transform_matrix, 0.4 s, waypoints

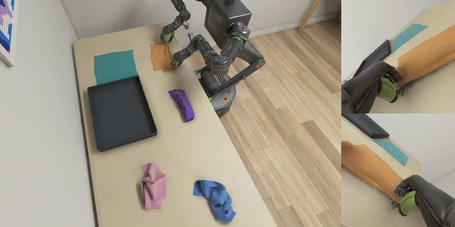R 395 -123 803, 18 1 -98, 98 -1 18, 23, tips 15 27 124, 21 66 125, 4 66 125, -12 66 122, -28 68 109. L 410 126 803, 20 0 -98, -98 -1 -20, 23, tips 15 -28 124, 21 -66 125, 4 -65 125, -12 -66 121, -28 -68 109. Base. Camera 789 1081 1835, -17 -49 -85, -95 33 0
right matrix: 0.009 0.983 0.182 0.395 1.000 -0.011 0.014 -0.123 0.016 0.182 -0.983 0.803; gripper: 0.023; thumb: 0.015 0.027 0.124; index: 0.021 0.066 0.125; middle: 0.004 0.066 0.125; ring: -0.012 0.066 0.122; little: -0.028 0.068 0.109
left matrix: 0.008 -0.980 0.198 0.410 -1.000 -0.009 0.000 0.126 0.002 -0.198 -0.980 0.803; gripper: 0.023; thumb: 0.015 -0.028 0.124; index: 0.021 -0.066 0.125; middle: 0.004 -0.065 0.125; ring: -0.012 -0.066 0.121; little: -0.028 -0.068 0.109
base: 0.000 0.000 0.000

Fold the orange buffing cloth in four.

right matrix: 0.001 0.996 0.086 0.388 1.000 -0.002 0.013 -0.124 0.014 0.086 -0.996 0.806; gripper: 0.040; thumb: 0.015 0.017 0.124; index: 0.021 0.076 0.125; middle: 0.004 0.076 0.125; ring: -0.012 0.076 0.122; little: -0.028 0.078 0.109
left matrix: 0.009 -0.995 0.100 0.403 -1.000 -0.010 -0.010 0.126 0.011 -0.100 -0.995 0.807; gripper: 0.040; thumb: 0.015 -0.018 0.124; index: 0.021 -0.076 0.125; middle: 0.004 -0.076 0.125; ring: -0.012 -0.077 0.121; little: -0.028 -0.079 0.109
